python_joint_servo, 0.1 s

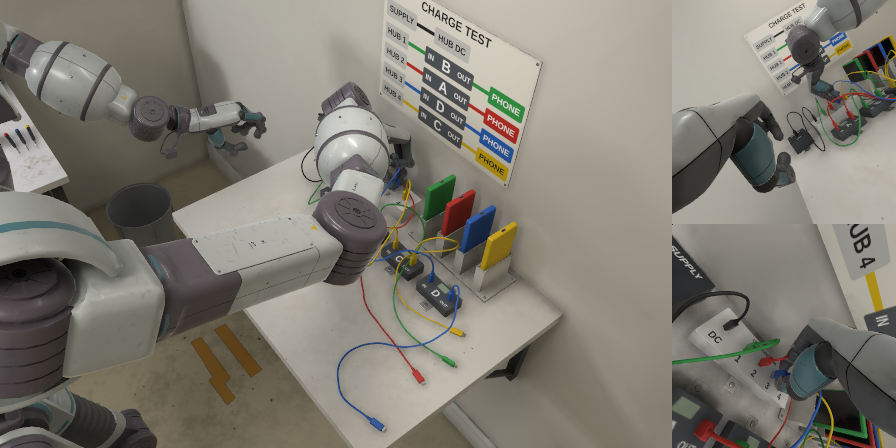R joints 79 1 -82 57 27 -80 51, 843 91 879, -5 -40 -92, 100 4 -7, 0, tips 22 43 152, 24 73 155, 9 54 83. L joints 66 80 -92 117 -45 -29 121, 613 363 931, 55 -15 -82, -79 22 -57, 13, tips 25 -35 133, 26 -81 135, 9 -54 93. Torso joints 543. Base. Camera 73 -696 1882, 41 55 -73, 80 -60 0
right.servo_j([1.378, 0.020, -1.435, 0.992, 0.463, -1.403, 0.885])
right.gripper.move(0.000)
right.move_thumb(0.022, 0.043, 0.152)
right.move_index(0.024, 0.073, 0.155)
right.move_middle(0.009, 0.054, 0.083)
left.servo_j([1.147, 1.404, -1.611, 2.046, -0.782, -0.505, 2.109])
left.gripper.move(0.013)
left.move_thumb(0.025, -0.035, 0.133)
left.move_index(0.026, -0.081, 0.135)
left.move_middle(0.009, -0.054, 0.093)
torso.move(0.543)
base.move(0.000, 0.000, 0.000)

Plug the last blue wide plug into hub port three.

right.servo_j([1.377, 0.009, -1.431, 0.972, 0.467, -1.418, 0.894])
right.move_thumb(0.023, 0.061, 0.146)
right.move_index(0.027, 0.053, 0.148)
left.servo_j([1.150, 1.405, -1.610, 2.047, -0.779, -0.503, 2.107])
